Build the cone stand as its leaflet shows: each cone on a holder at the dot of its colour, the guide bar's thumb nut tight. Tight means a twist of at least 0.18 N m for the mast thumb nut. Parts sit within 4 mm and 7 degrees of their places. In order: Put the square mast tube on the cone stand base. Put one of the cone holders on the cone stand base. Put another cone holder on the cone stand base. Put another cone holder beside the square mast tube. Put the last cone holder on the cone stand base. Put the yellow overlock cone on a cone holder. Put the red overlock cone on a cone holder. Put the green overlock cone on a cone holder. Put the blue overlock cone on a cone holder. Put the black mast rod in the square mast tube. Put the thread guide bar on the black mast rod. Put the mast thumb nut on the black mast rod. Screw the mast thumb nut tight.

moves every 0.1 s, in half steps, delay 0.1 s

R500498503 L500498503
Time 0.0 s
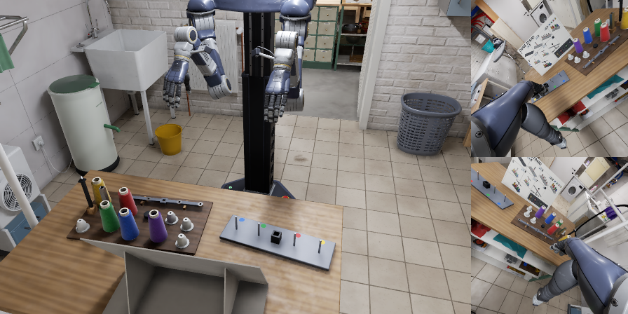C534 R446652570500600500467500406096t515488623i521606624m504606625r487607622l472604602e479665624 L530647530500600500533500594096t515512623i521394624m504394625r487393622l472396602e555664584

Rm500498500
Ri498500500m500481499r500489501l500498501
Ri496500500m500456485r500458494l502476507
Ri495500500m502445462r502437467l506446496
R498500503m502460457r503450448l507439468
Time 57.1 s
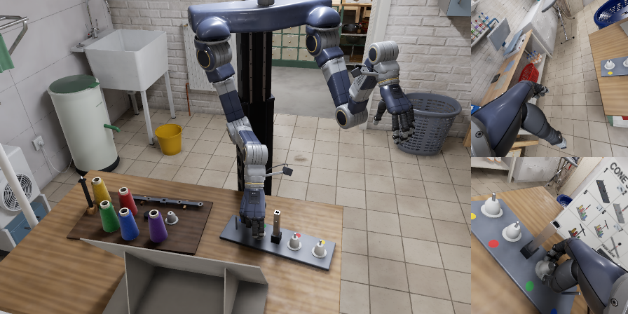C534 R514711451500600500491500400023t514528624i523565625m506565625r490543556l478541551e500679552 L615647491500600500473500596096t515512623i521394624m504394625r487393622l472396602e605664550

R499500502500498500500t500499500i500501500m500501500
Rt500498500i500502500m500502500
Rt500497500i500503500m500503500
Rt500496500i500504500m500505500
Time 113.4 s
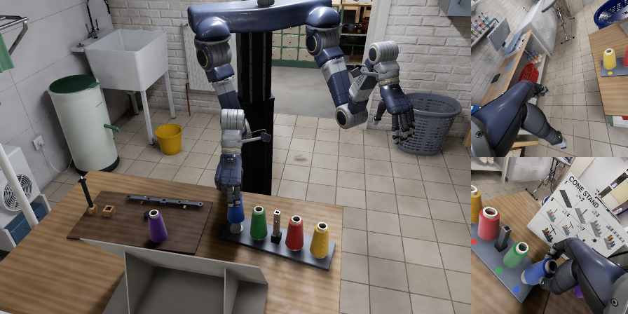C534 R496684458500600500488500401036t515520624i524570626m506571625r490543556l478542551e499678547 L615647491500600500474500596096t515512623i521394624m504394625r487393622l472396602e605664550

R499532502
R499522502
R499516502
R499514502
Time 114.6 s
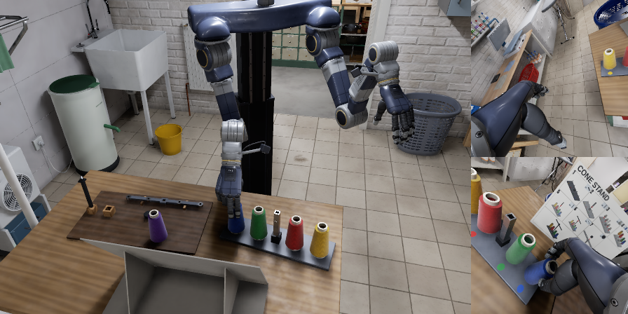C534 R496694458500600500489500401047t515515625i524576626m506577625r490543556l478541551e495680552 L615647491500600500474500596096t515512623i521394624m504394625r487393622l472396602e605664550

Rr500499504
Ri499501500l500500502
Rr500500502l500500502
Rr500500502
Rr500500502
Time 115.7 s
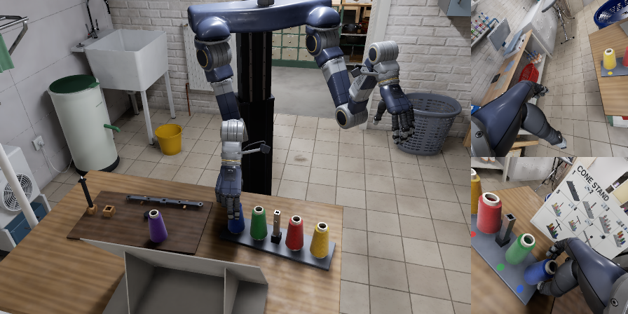C534 R496694458500600500489500401057t515511624i523583626m506582625r490540566l479539559e495680552 L615647491500600500473500596096t515512623i521394624m504394625r487393622l472396602e605664550

R500466503e503466500 L498464503e500466500
R498454503e502458497 L498454503e501456496
R498444503e506454492 L499444502e503450492
R499450502e504456495 L500450503e502452494
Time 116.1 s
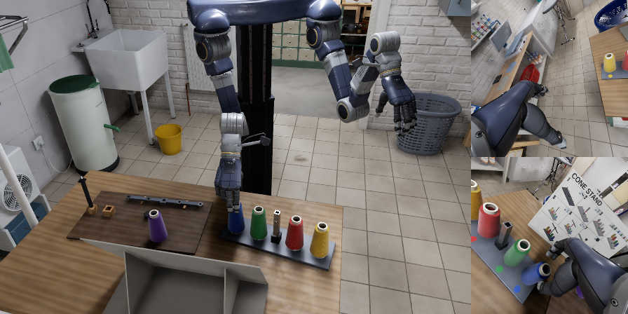C534 R496685458500600500489500401057t515511624i523583626m506582625r490540566l479539559e496674551 L615639491500600500474500596096t515512623i521394624m504394625r487393622l472396602e605657549

R499454502e502458497 L500456503e501456498
R499458502e501458498 L498458503e500460500
R499458502e501458498 L498458503e500460500
R499462502e500458500 L499460502e499460502
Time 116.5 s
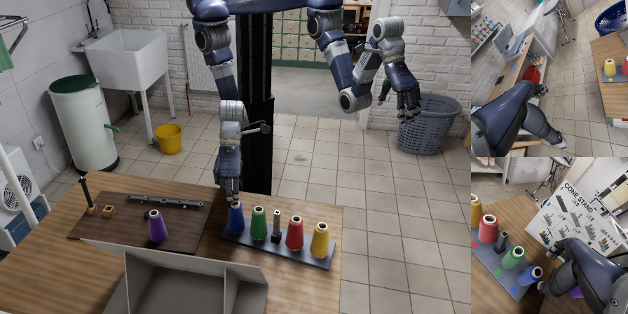C534 R496675458500600500489500401057t515511624i523583626m506582625r490540566l479539559e497664551 L615629491500600500474500596096t515512623i521394624m504394625r487393622l472396602e605647549

R499460502e500458500 L499460502e499460502
R500456503e501458498 L499458502e500458500
R500458503e501458498 L498458503e500460500
R499460502e502458501 L499460504e499460502
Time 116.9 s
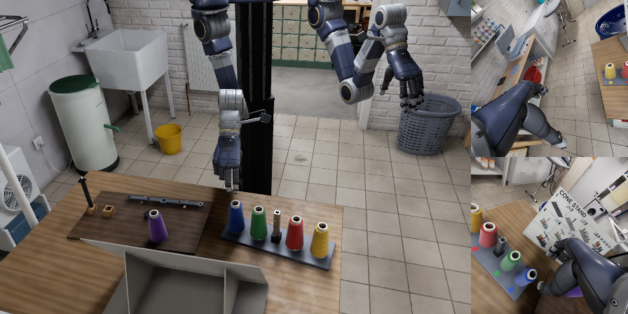C534 R496666458500600500489500401057t515511624i523583626m506582625r490540566l479539559e496655551 L615620491500600500474500596096t515512623i521394624m504394625r487393622l472396602e605638549

R499470502e499460504 L500468503e497466508
R499482502e498472503 L499480502e497478508
hold
hold
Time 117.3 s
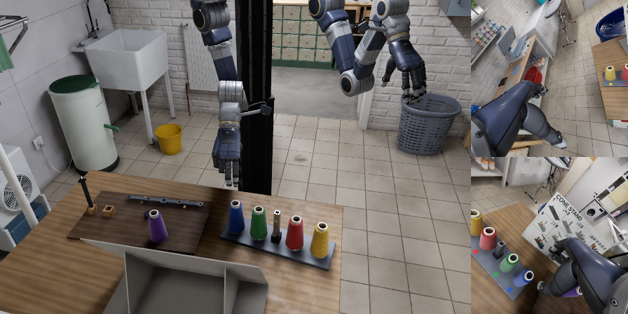C534 R496661458500600500489500401057t515511624i523583626m506582625r490540566l479539559e496647552 L615614491500600500473500596096t515512623i521394624m504394625r487393622l472396602e605631550

hold
R499496502 L499498502
hold
Ri500501500
Rt500496501i498506501m499489496
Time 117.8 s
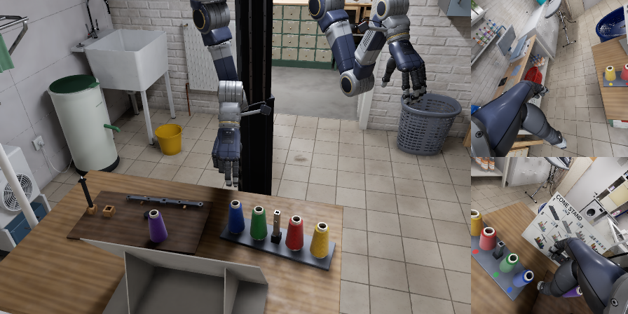C534 R496661458500600500489500401057t515511624i523583626m506582625r490540566l479539559e496647552 L615614491500600500473500596096t515512623i521394624m504394625r487393622l472396602e605631550

Rt500488501i496514501m498474483
Rt500481499i494517499m499466465
Rt501482498i494515497m501474456
Ri496509497
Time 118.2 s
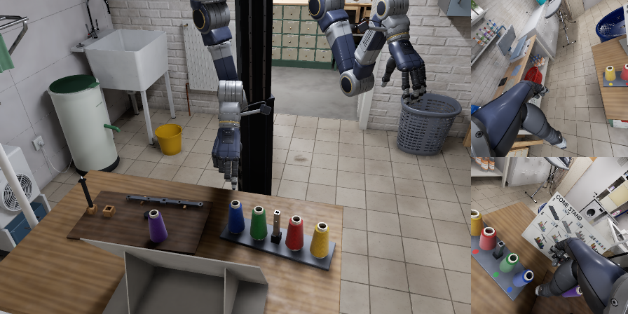C534 R496661458500600500489500401062t515499625i519597627m505555606r490540566l479539559e496647552 L615614491500600500473500596096t515512623i521394624m504394625r487393622l472396602e605631550

Rt500495499m501497486
Rm500500496
hold
R489500505t500507502i500493501
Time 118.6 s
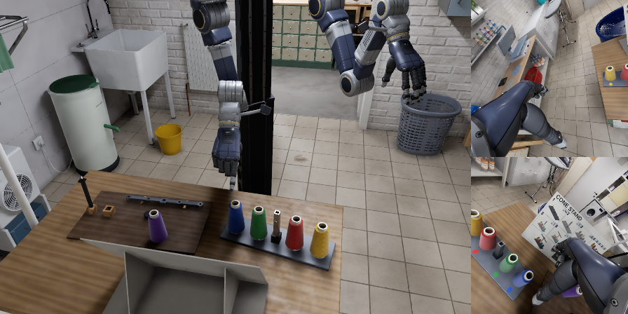C534 R496661458500600500489500401071t515487623i516603625m506543575r490540566l479539559e496647552 L615614491500600500474500596096t515512623i521394624m504394625r487393622l472396602e605631550

R466500510t500514502i499488501
R438502514t500514501i499490500
R413504518500502500500t500510500i500495499
R396504521i500493499
